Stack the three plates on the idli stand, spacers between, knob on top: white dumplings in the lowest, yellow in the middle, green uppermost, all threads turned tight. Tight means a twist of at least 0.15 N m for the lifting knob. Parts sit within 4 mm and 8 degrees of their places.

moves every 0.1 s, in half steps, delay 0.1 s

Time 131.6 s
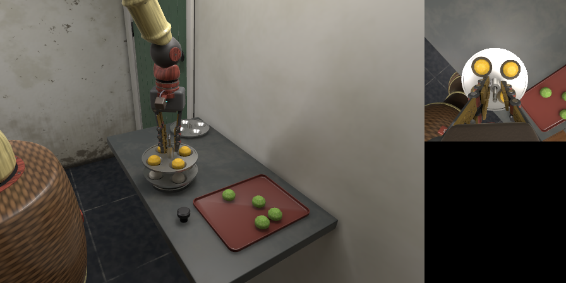C530 R470612436500600500600500495033e427455394

hold
hold
hold
R501484516
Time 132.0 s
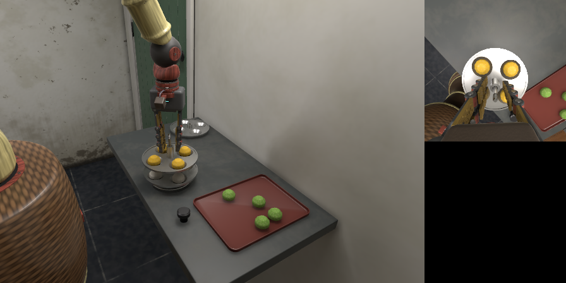C530 R469612436500600500600500495034e427455394

R503472537500502500504
R506478570500512500500
R506498595500522500500
R509512610500530500500
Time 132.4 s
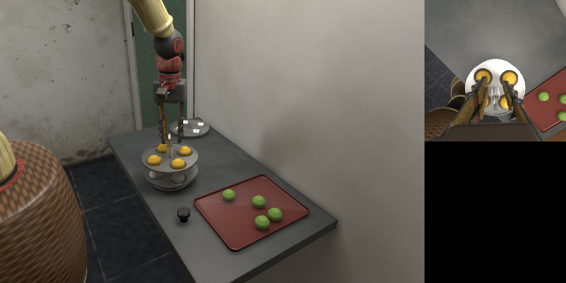C530 R471609449500600500599500487035e427457400

R507520611500530500500
R509522610503530501500
R507524608503530501500
R509524610502530499500
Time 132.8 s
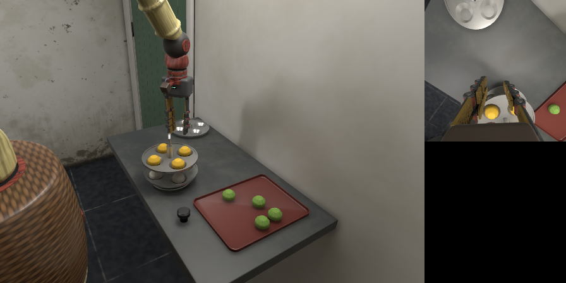C530 R472613470499600499595500468038e429465411

R509524610502530499500
R509524610503530498500
R509524610504530499500
R509524610504530499500
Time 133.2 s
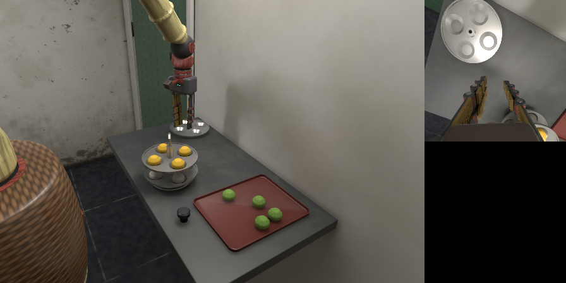C530 R474620496500600499584500446038e432481428

R509524610502530499500
R509526607502530499500
R507528601503530498500
R507528579504532499500
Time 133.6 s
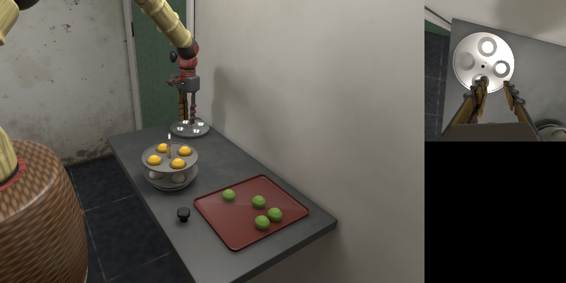C530 R476625517500600499573499431038e433494439

R505524554504528499500
R503512527502518499500
hold
hold
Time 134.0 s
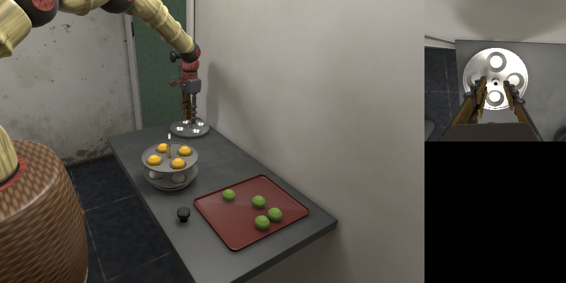C530 R476630527500600499560499420038e434507446

R499496496503500501500
hold
hold
R499512496
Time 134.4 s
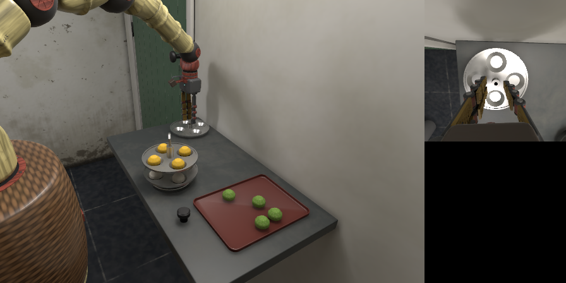C530 R476630527500600500560500420038e434507445

R498524494
R497528492
R499518496500500500474
R499510496
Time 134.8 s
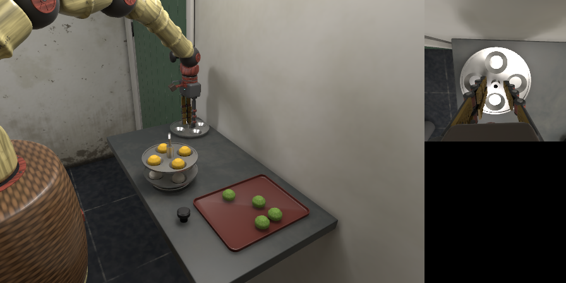C530 R476636527499600500560500420038e435510446

hold
hold
hold
hold
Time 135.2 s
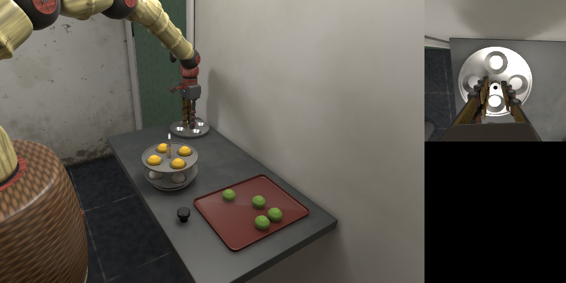C530 R476636526500600500560500420020e435511446

hold
hold
hold
R501496497502500499490
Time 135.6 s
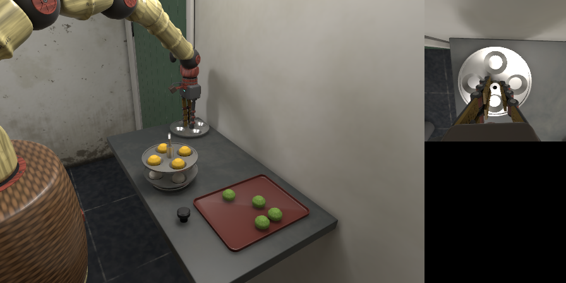C530 R476636526500600500560500420020e435511446

R501492497
R499474496
R499450491
R497428466
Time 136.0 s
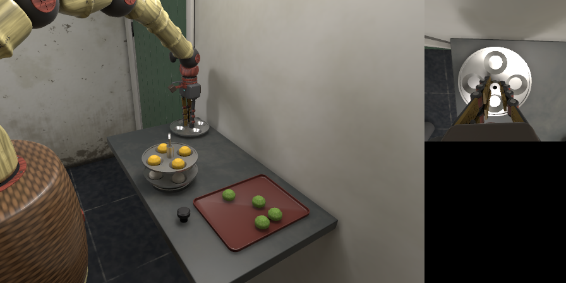C530 R476632526500600500560500420020e434507445

R494424434
R494424415
R493426411498498501500
R493430411
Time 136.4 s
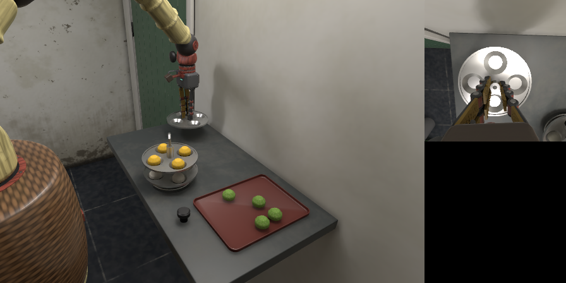C530 R475617511501600501561501420020e432486434

R492432409
R493432411
R494432408
R494432408
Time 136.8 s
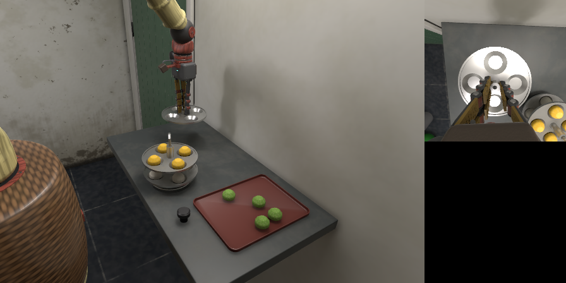C530 R474604493500600501561501421020e429470421

R494432408
R495432410
R493440413
R494456427
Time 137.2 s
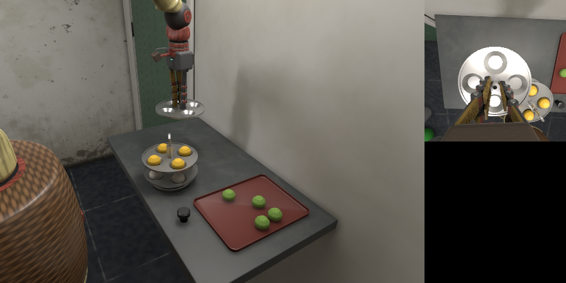C530 R472591475501600501561501421020e423456406

R497472445
R499486469
hold
hold
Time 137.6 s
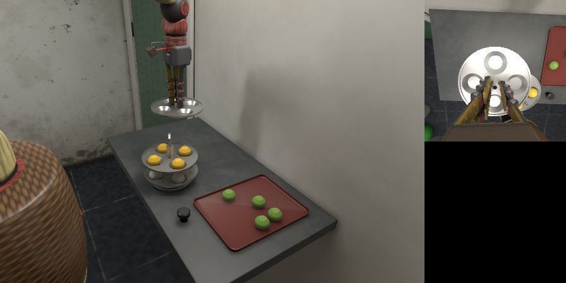C530 R472588467500600500561500421020e422453401

hold
hold
hold
R499494496
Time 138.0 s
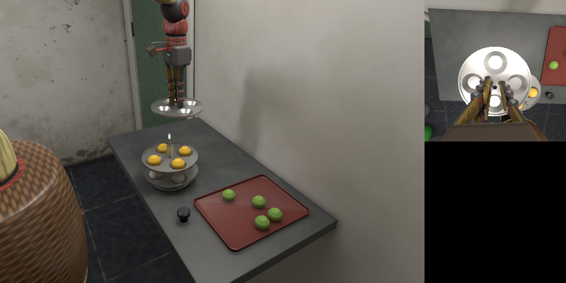C530 R472588468500600500561500421020e422453401

R501494494
hold
hold
hold
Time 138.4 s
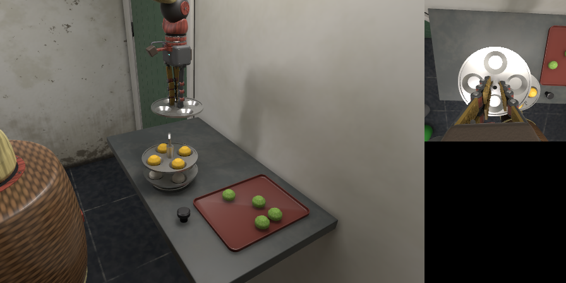C530 R472588467500600500561500421020e422453401

R497496473
R494496448
R494496427
R494496420
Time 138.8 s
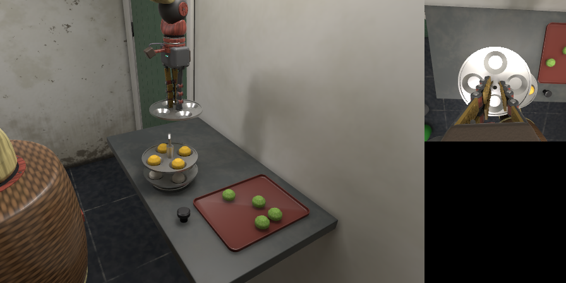C530 R471588459500600501561500421020e420450395

R495500417
R494502420498500501500
R493504425
R494504434
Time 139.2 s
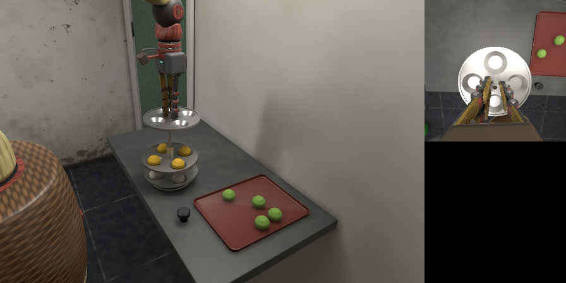C530 R470589444500600501561501421020e418447388

R497506449
R495508465
R498512482
R500514493
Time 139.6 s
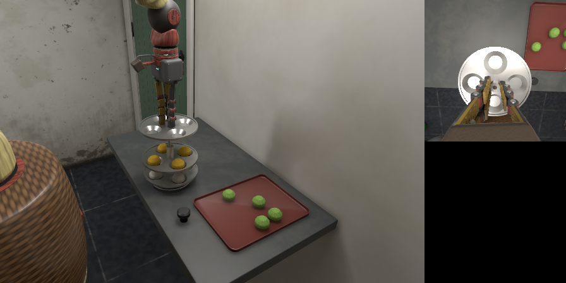C530 R469591435500600500561500421020e417446384

R501516497
R501518497
R499540498
R499558498
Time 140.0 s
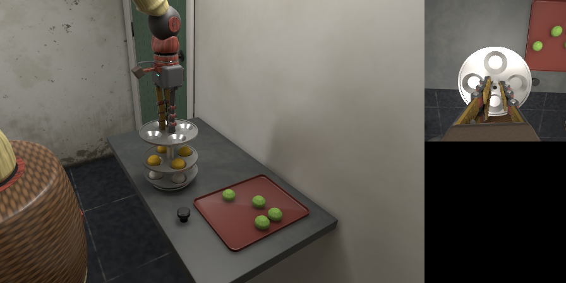C530 R469597435500600500561500421020e420448386

R498548497
R499522498502498499514
hold
hold
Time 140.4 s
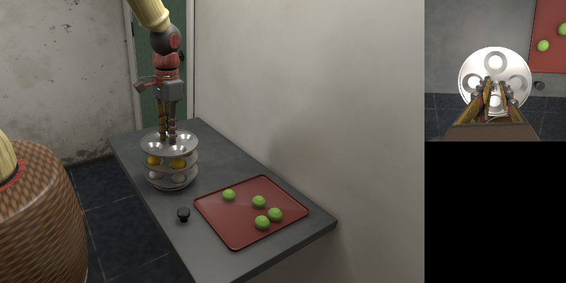C530 R469604435501600500561500421020e423451389

R499498498
R499498498
hold
hold
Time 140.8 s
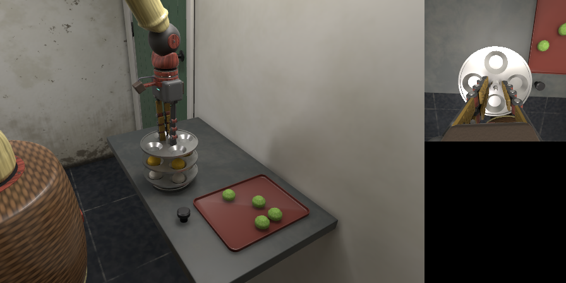C530 R469604435500600500561500421034e423451390

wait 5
R499498498
hold
hold
hold
R506472501
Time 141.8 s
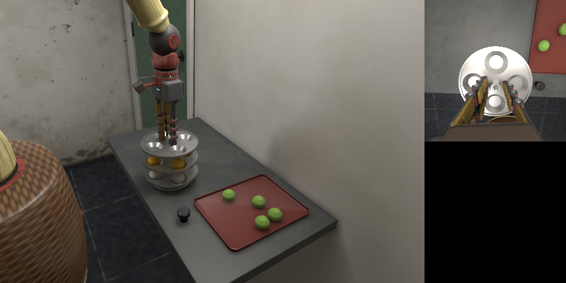C530 R469604435500600500561500421034e423452390

R514448507500500500514
R541438525
R566450533
R581482506499502503500
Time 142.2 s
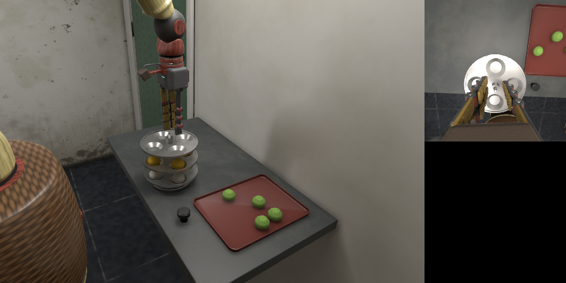C530 R477594440501600500561500421034e423450389

R584512463
R578532426
R572534413
R569536413
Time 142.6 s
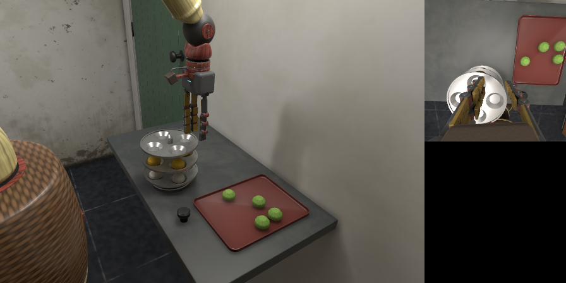C530 R493599429499600500561501421048e434454386

R572538418
R576542420
R580540422
R579538423
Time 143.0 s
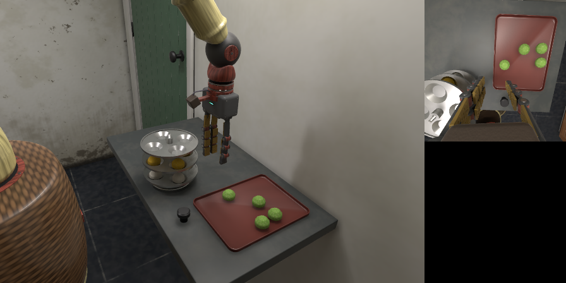C530 R509608412499600501561501421048e446460381

R579538423
R579540423
R578544426
R573550429
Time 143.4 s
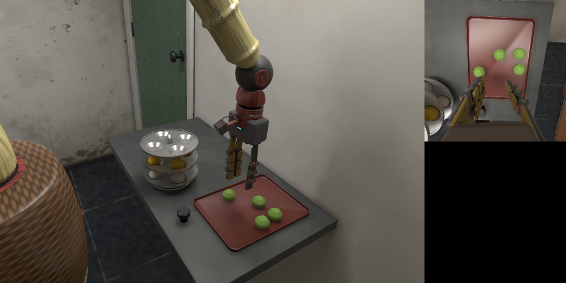C530 R524615398499600501561501421048e456467377

R566556437
R546556454
R525550473
R508528490
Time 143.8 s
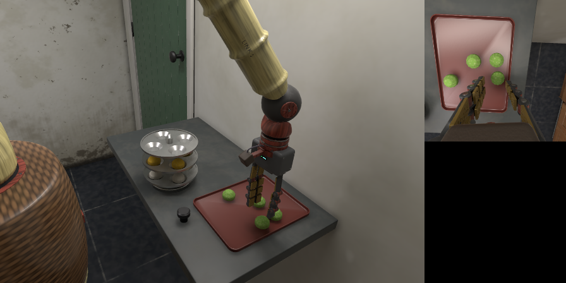C530 R537627387499600501561501421048e468478371

hold
hold
hold
hold
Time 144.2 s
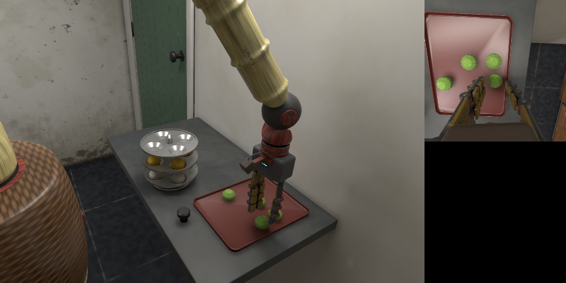C530 R537630386500600500561500421048e470480371

hold
R497498502
hold
R497496502
hold
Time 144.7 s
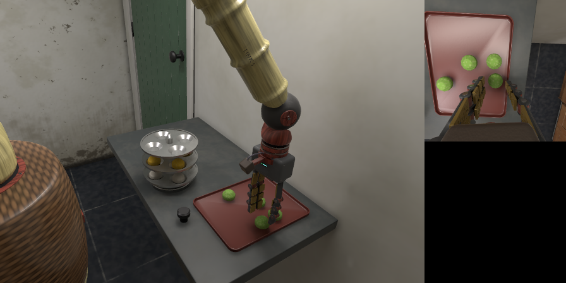C530 R537630387500600500561500421048e470481371

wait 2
R497512499
R497524499
R497528499
R500520500500502500481
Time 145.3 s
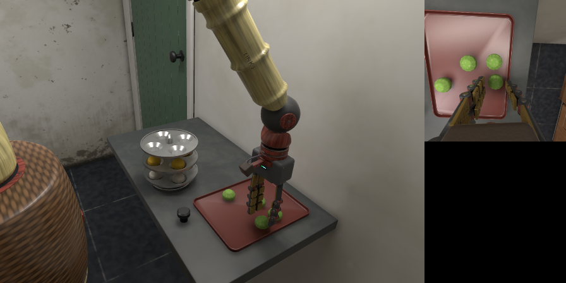C530 R537634387500600500561500421048e471484372

R497510499
R497502499
hold
hold
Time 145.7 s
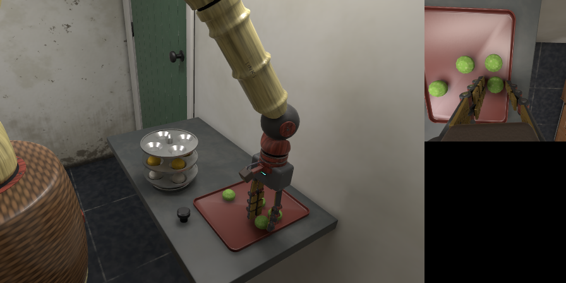C530 R537636387499600500560500420048e472485372

hold
hold
hold
hold
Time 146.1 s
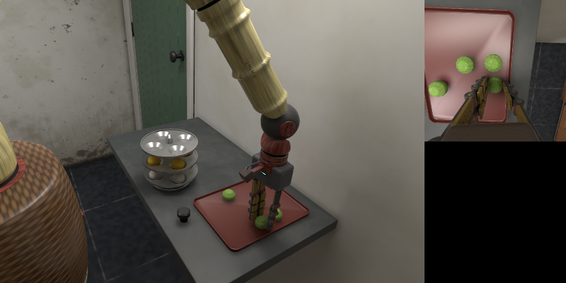C530 R537636387500600500560500420034e472485372

hold
hold
R497498499500500500497
R497494499
R497472499
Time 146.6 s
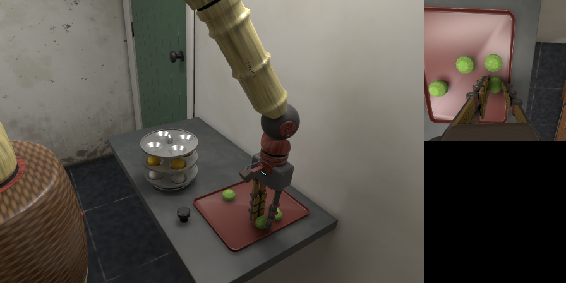C530 R537636387499600500560501420031e472485372

R494446502
R479422509
R457416519
R434424535
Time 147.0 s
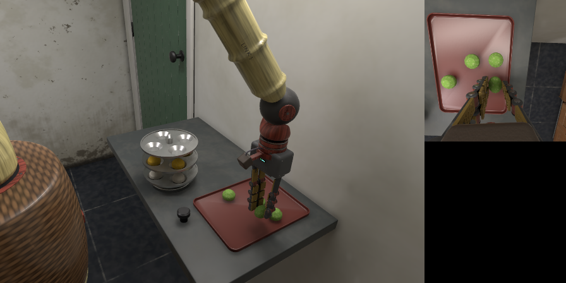C530 R534623388500600500560500420031e465475372

R415440545
R404452550
R404454550
R404454550
